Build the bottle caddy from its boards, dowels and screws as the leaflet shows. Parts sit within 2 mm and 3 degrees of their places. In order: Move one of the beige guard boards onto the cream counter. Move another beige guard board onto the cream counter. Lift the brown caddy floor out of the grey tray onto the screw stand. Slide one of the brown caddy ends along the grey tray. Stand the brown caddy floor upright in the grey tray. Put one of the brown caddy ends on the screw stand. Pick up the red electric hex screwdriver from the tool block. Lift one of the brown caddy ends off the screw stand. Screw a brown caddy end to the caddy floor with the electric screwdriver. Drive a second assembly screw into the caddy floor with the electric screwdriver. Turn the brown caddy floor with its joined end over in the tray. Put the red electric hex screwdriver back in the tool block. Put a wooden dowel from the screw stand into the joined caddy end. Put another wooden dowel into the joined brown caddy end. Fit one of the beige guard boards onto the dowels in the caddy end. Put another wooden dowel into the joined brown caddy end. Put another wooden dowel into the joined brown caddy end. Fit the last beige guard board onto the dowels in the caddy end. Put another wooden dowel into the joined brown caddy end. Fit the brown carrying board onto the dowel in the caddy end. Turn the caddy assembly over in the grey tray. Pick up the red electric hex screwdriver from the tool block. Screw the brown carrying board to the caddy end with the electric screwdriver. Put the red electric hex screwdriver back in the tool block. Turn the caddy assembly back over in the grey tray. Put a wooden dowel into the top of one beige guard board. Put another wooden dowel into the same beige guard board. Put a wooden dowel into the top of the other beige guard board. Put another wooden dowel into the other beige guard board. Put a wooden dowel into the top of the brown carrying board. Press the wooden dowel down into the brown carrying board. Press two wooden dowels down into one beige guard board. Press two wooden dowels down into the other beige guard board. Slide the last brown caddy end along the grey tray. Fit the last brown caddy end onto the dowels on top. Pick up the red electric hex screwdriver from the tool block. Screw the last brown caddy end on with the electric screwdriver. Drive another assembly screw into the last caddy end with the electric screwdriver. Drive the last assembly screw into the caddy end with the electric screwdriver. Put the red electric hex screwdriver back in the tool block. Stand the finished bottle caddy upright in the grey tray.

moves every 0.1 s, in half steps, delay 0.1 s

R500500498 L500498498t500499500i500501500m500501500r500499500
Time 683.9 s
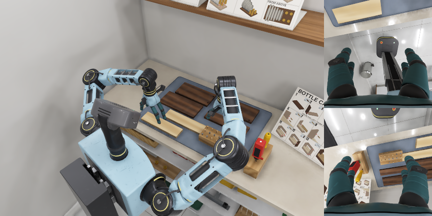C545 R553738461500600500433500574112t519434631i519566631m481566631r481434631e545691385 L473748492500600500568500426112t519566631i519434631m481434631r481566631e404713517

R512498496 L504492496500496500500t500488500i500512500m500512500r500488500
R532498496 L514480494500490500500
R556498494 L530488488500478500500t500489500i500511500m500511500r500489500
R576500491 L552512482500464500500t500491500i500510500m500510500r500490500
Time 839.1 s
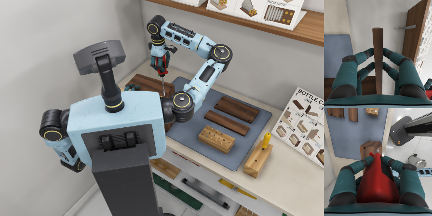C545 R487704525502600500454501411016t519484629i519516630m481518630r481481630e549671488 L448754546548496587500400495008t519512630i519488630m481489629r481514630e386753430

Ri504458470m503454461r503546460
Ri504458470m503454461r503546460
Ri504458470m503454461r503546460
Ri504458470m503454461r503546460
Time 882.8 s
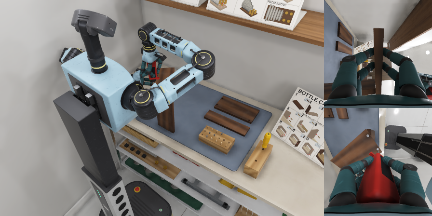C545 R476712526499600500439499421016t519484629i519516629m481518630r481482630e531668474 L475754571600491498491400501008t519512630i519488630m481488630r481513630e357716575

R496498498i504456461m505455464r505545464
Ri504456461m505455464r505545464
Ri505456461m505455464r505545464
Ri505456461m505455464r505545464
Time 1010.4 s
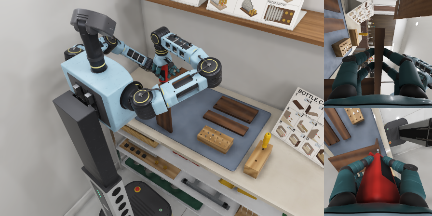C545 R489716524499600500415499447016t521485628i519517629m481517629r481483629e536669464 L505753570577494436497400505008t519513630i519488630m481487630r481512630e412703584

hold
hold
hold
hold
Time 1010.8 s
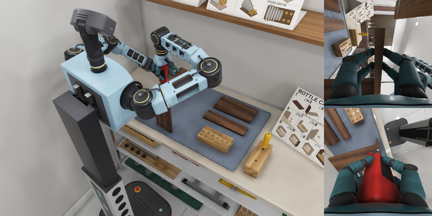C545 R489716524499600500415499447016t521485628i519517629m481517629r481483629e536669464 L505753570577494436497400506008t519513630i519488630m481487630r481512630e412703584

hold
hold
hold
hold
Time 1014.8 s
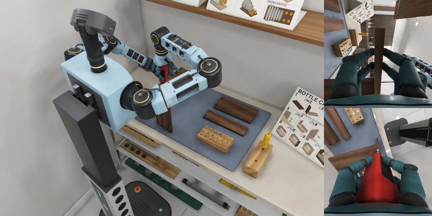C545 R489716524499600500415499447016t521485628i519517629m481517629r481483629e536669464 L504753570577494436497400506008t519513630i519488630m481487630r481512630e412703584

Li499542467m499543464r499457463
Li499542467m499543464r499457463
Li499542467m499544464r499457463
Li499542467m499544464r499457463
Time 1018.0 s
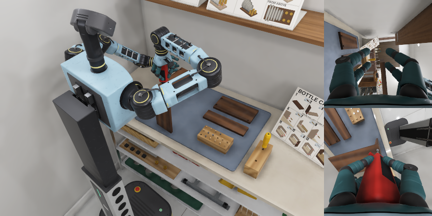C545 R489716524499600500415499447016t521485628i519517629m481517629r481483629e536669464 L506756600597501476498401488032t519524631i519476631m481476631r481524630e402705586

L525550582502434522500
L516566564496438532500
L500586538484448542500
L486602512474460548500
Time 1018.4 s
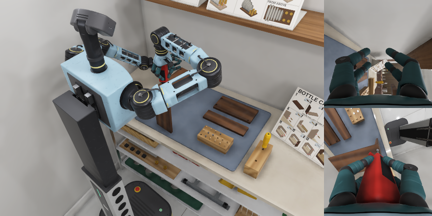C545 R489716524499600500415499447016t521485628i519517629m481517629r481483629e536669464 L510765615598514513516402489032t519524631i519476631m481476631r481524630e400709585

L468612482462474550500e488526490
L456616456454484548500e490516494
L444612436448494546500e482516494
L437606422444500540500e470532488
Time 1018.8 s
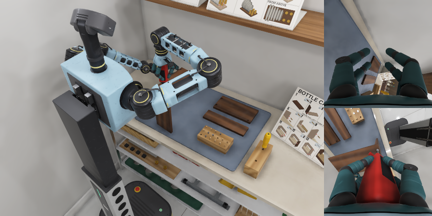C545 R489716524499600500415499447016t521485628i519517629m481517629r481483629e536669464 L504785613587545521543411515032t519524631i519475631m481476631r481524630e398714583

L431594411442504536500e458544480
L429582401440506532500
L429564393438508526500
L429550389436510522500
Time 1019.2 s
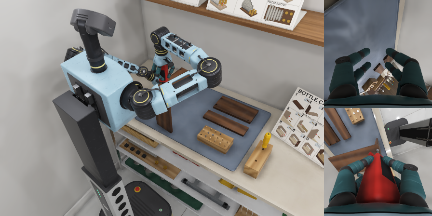C545 R489716524499600500415499447016t521485628i519517629m481517629r481483629e536669464 L492801597575566500560431541032t519524631i519475631m481476631r481524630e391720580

L433532382434512516500
L437516382432514510500
L443496384432514504500
L447480386432512498500
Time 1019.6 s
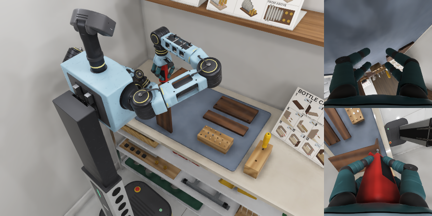C545 R489716524499600500415499447016t521485628i519517629m481517629r481483629e536669464 L480807577568567469568457559032t519524631i519475631m481476631r481524630e384725577

L451464394432512494500
L457450402432510488500
L461438416434508484500
L465430428436504480500
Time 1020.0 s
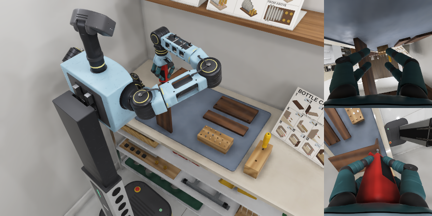C545 R489716524499600500415499447016t521485628i519517629m481517629r481483629e536669464 L472800558568546443571480567032t519524631i519475631m481476631r481524630e377728573

L472428446442502476500
L476430458448500476500
L482438470458498478500
L486450478466498482500
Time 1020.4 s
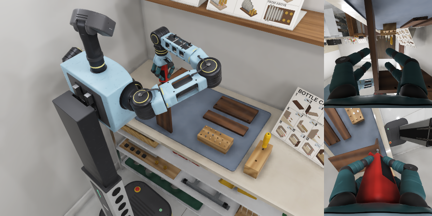C545 R489716524499600500415499447016t521485628i519517629m481517629r481483629e536669464 L467787549571516432570493571032t519524631i519475631m481476631r481524630e371731569

L494464482476498488500
L500478482482500492500
L504488486
hold
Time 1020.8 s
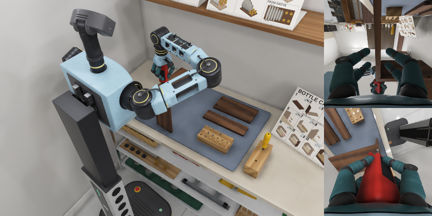C545 R489716524499600500415499447016t521485628i519517629m481517629r481483629e536669464 L466780546573501431569499573032t519524631i519475631m481476631r481524630e369732567

hold
hold
hold
hold
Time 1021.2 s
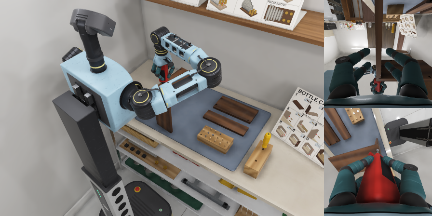C545 R489716524499600500415499447016t521485628i519517629m481517629r481483629e536669464 L466780545572500431569499572032t519524631i519475631m481476631r481524630e369733567

hold
L504502500
hold
hold
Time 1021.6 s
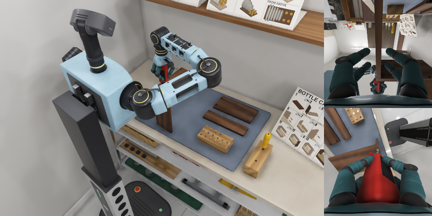C545 R489716524499600500415499447016t521485628i519517629m481517629r481483629e536669464 L466780545572500431569499572032t519524631i519475631m481476631r481524630e369733567

hold
L510498490
L522496480498498502500
L530496472
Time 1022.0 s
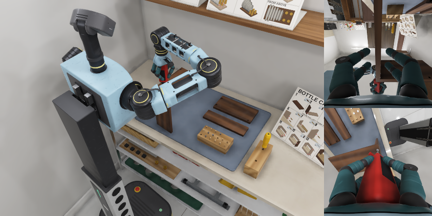C545 R489716524499600500415499447016t521485628i519517629m481517629r481483629e536669464 L467780545572500431569499572032t519524631i519475631m481476631r481524630e369733566

L532498470
L530498470
L526500474
L518500482
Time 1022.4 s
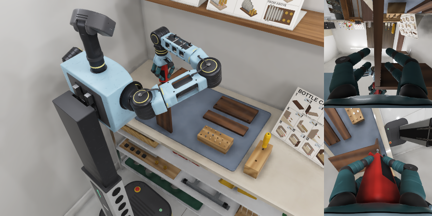C545 R489716524499600500415499447016t521485628i519517629m481517629r481483629e536669464 L473780540573500432568500573032t519524631i519475631m481476631r481524630e372735565

hold
hold
Lt500496500i500504500m500504500r500496500
hold
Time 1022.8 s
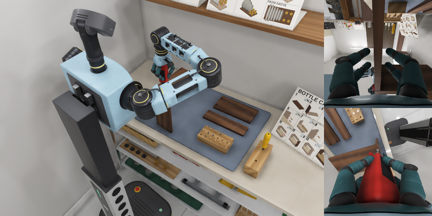C545 R489716524499600500415499447016t521485628i519517629m481517629r481483629e536669464 L474780538573500432568500573032t519524631i519476631m481476631r481524630e373736565

Lt500496500
Lt500496500i500504500m500504500r500496500
Lt500496500i500504500m500504500
Lt500496500r500497500
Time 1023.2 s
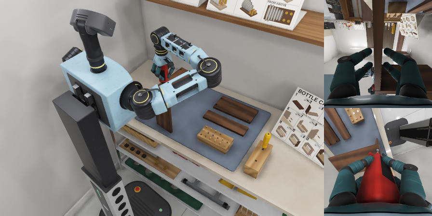C545 R489716524499600500415499447016t521485628i519517629m481517629r481483629e536669464 L474780538573500432568500573022t519519631i519480631m481481631r481520630e373736565

Lt500496500i500504500m500504500r500497500
Lt500496500i500504500m500504500r500497500
Lt500496500r500497500
Lt500501500i500504500m500504500r500497500
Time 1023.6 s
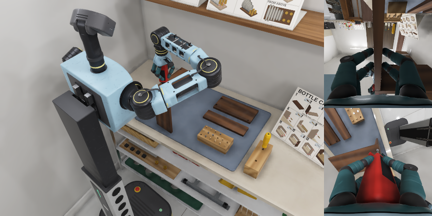C545 R489716524499600500415499447016t521485628i519517629m481517629r481483629e536669464 L474780538573500432568500573014t519515631i519484631m481484631r481516630e373736565

Lt500501500i500499500m500499500r500497501
Lr500497501
Lt500491497i500511496m500511496r500490496
Lt500478489i500531483m500532483r500471483
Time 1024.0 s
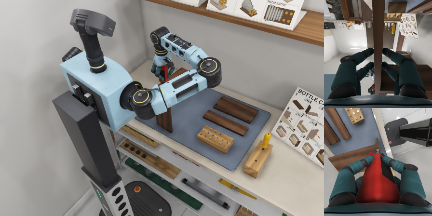C545 R489716524499600500415499447016t521485628i519517629m481517629r481483629e536669464 L474780538573500432568500573015t519515631i519484631m481484631r481514631e373736565

Lt500468479i500545465m500545465r500457465
Lt500467477i500546461m500546460r500456461
hold
Li500545461
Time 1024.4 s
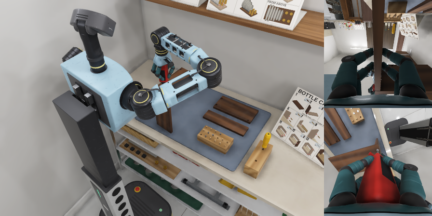C545 R489716524499600500415499447016t521485628i519517629m481517629r481483629e536669464 L474780538573500432568500573008t519512630i519487630m481487630r481512630e373736565

hold
hold
hold
hold
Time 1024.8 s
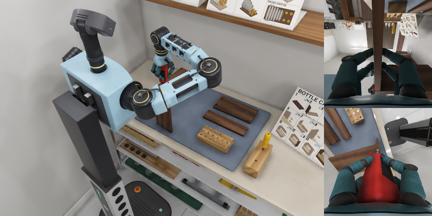C545 R489716524499600500415499447016t521485628i519517629m481517629r481483629e536669464 L474780538573500431569500573008t519512630i519487630m481487630r481512630e373736565

hold
hold
hold
hold
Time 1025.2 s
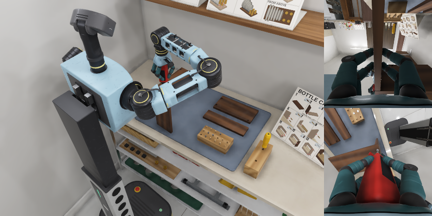C545 R489716524499600500415499447016t521485628i519517629m481517629r481483629e536669464 L474780538573500431569500573008t519512630i519487630m481487630r481512630e373736565

hold
hold
L498500500
hold
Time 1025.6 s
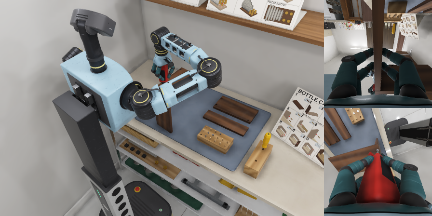C545 R489716524499600500415499447016t521485628i519517629m481517629r481483629e536669464 L474780538573500431569500573008t519512630i519487630m481487630r481512630e373736565

hold
hold
hold
R500512498
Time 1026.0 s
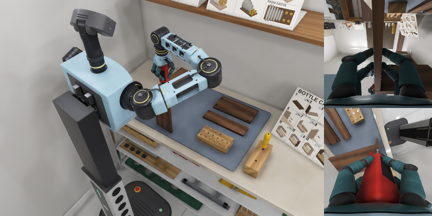C545 R489716524499600500415499447016t521485628i519517629m481517629r481483629e536669464 L474780538573500431569500573008t519512630i519487630m481487630r481512630e373736565

R500506498
R500500498
R498494498 L498498500
R498482496 L498492500
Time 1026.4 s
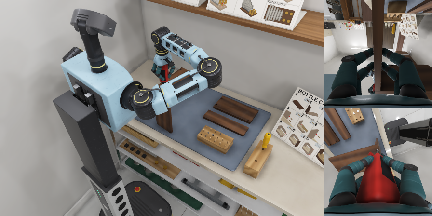C545 R489716524498600500415499447016t521485628i519517629m481517629r481483629e536670464 L474780538573500431569500573008t519512630i519487630m481487630r481512630e373736565

R496470494 L496482500
R496456494 L496472498
R496454496 L496468496t499469480i500546460m500545460r500456462
R496464496 L498474496
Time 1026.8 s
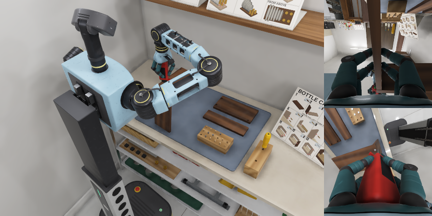C545 R489711524498600500415498447016t521485628i519517629m481517629r481483629e536668464 L474777539573501432568502573008t519511629i519486630m481488630r481513630e371734566

L498482496
hold
hold
L500498498
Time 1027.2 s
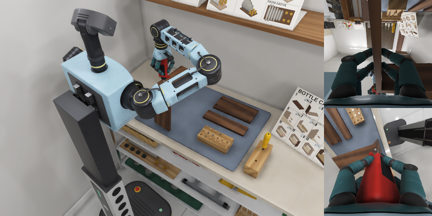C545 R489708524498600499415498447016t521485628i519517629m481517629r481483629e536666464 L474775539573501432568502573008t519511629i519486630m481488630r481513630e370733567

hold
L498498496500500494500
L498496496
hold
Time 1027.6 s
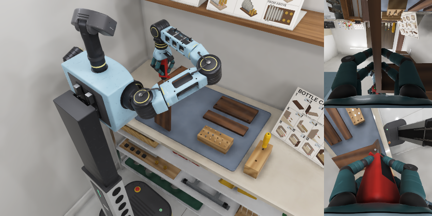C545 R489708524498600499415498447016t521485628i519517629m481517629r481483629e536666464 L474775539573500432568501573008t519511629i519486630m481488630r481513630e370733567

L500496498502500496500
L504496500498500498500
R498498498 L512492504494500502500
L520488508486498508500
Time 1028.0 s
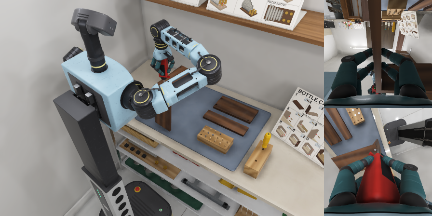C545 R489708524498600499415498447016t521485628i519517629m481517629r481483629e536666464 L474775539573500432568502573008t519511629i519486630m481488630r481513630e370733567

L526486512480498514500
L534484514474496518500t500470481i500546458m500545459
L538480516472496522500
L544476518470496524500
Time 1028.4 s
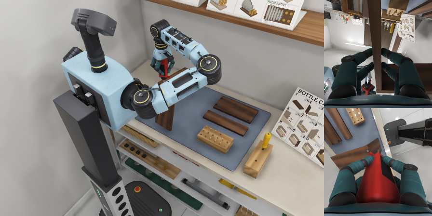C545 R489708524498600499415498447016t521485628i519517629m481517629r481483629e535666464 L479773541574499433566518573008t519511629i519486630m481488630r481513630e373733568

L544474520468496524500
L544474520466498524500
L544472520464498524500
L546472520464498524500
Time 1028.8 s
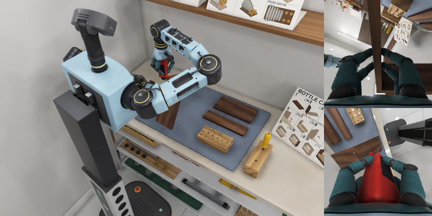C545 R489708524498600499415498447016t521485628i519517629m481517629r481483629e535666464 L487769545575498434560543568008t519511629i519486630m481488630r481513630e379733570

L546470518466498524500
L544468520466498526500
L544466520466498526500
L542464522466498526500
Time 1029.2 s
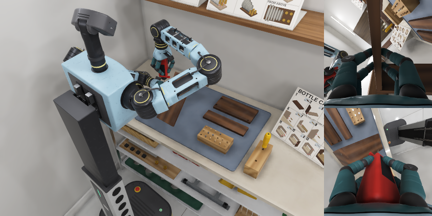C545 R489708524498600499415498447016t521485628i519517629m481517629r481483629e535666464 L495765549576497436550566556008t519511629i519486630m481488630r481513630e385731572

L542464524468498526500
L540462526468498526500t499471482
L538462530468498526500
L536460534468498528500
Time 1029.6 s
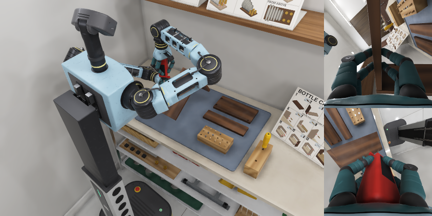C545 R489708524498600499415498447016t521485628i519517629m481517629r481483629e536666464 L503759554578498437536584541008t519511629i519486630m481488630r481513630e391728575

L534456538470496528500
L532454540470496530500
L530452542470496530500e532456524
L530450544470496530500e532454524
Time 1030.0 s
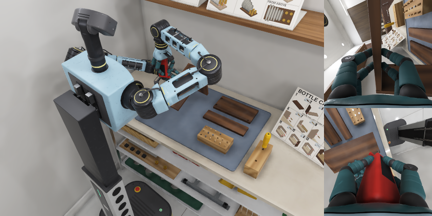C545 R489709524498600499415498447016t521485628i519517629m481517629r481483629e536666464 L509753561579501439518595524008t519511629i519486630m481488630r481513630e396723578

L528448544470494528500e530456520
L524450540470494528500e526460516
L520450536468494528500e522464514
L512456530468494528500e516470512
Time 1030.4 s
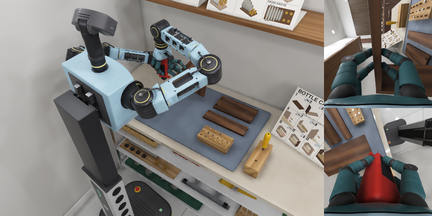C545 R489708524498600499415498447016t521485628i519517629m481517629r481483629e535666464 L515745569580505441499600506008t519511629i519487630m481488630r481513630e400715582

L508458524466494526500
L502464518464496524500
L498470512464496524500
L494474508464498524500
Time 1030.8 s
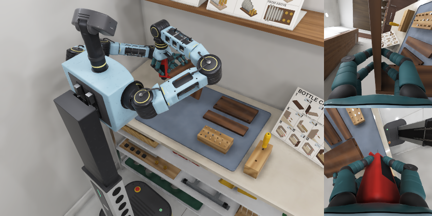C545 R489708524498600499415498447016t521485628i519517629m481517629r481483629e536666464 L516739573581506442482597485008t519511629i519487630m481488630r481513630e402710584

L492476504462498524500
L488478502462498524500
L486480500462498524500
L486482500462498524500
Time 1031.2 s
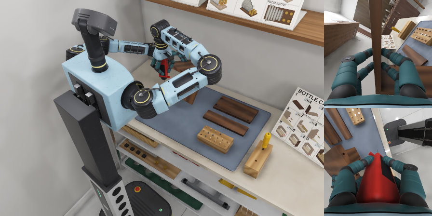C545 R489709524498600499415498447016t521485628i519517629m481517629r481483629e536666464 L515736575581506442467587464008t519511629i519487630m481488630r481513630e401707586

L486484500462498524500
L486484500462498522500
L486484500462498522500
L486484500462498524500i500546457m500545458r500457463
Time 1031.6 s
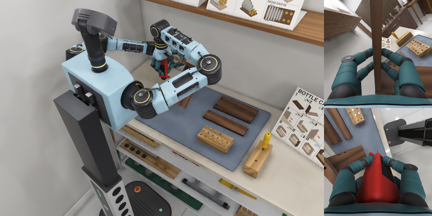C545 R489709524498600499415498447016t521485628i519517629m481517629r481483629e536666464 L513734575581505441456572446008t519512629i519487630m481488630r481512630e399704587

L484486500460498524500
L484486500460498524500
L484486500460496524500
L484488500462498524500
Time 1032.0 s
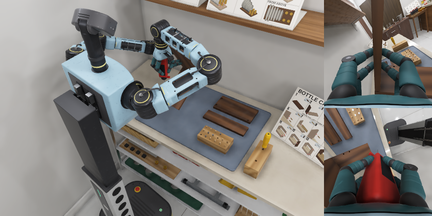C545 R489709524498600499415498447016t521485628i519517629m481517629r481483629e536666464 L511732576581504442448550431008t519512630i519487630m481488630r481512630e397702588

L484490500462498524500
L486488502464498522500
L488490500466498520500
L490490500468498516500
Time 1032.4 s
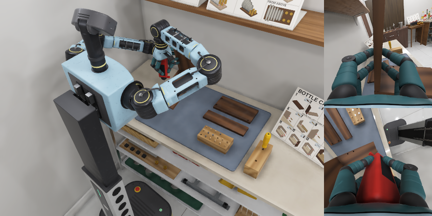C545 R489708524498600499415498447016t521485628i519517629m481517629r481483629e536666464 L509731577581504442443527422008t518512630i519488630m481487630r481512630e395700588

L490492500474498514500
L492494500480498510500
L494494498
L496494496492500504500
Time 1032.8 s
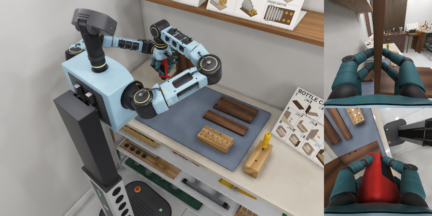C545 R489708524498600499415498447016t521485628i519517629m481517629r481483629e536666464 L508730577582503443443511419008t518513630i519488630m481487630r481512630e394699589

hold
L498496496
hold
Lm500545457r500457464
L496496496494500502500
L496494496492500502500
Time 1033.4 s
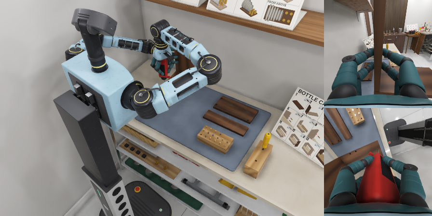C545 R489709524498600499415498447016t521485628i519517629m481517629r481483629e536666464 L508730578582503443443509419008t518513630i519488630m481487630r481512630e394699589

L496494496492500502500
hold
hold
hold
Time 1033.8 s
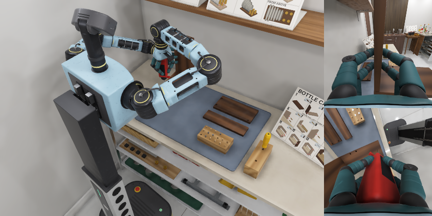C545 R489708524498600499415498447016t521485628i519517629m481517629r481483629e536666464 L507730577582502443442506418008t518513630i519488630m481487630r481512630e394699589

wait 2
L496494494
hold
L496494494r500457465
L498494494
hold
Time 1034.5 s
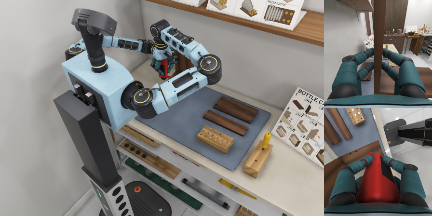C545 R489708524498600499415498447016t521485628i519517629m481517629r481483629e536666464 L507729577582502443442506418008t518513630i519488630m481487630r481512630e393699589

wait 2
R498498496 L498498496
R498504496e500502498 L496504496e506502500
R498516496e500514498 L496514496e506514500
R498528496e500528498 L498526496e504528500
